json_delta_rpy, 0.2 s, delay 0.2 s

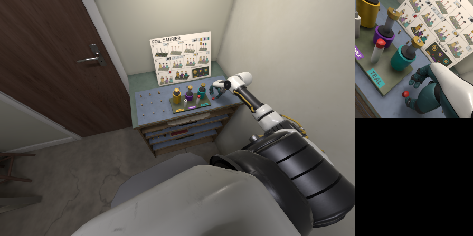R 450 -493 56, 0 0 -100, 99 17 0, 26, tips 15 26 124, 24 67 126, 7 67 125, -10 40 66, -21 40 59. Base. Camera 57 -35 672, 47 -22 -86, -42 -91 0

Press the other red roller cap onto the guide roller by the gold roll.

{"arm": {"position": {"x": -0.1, "y": 0.1, "z": -0.3}, "grip": 0.26}}
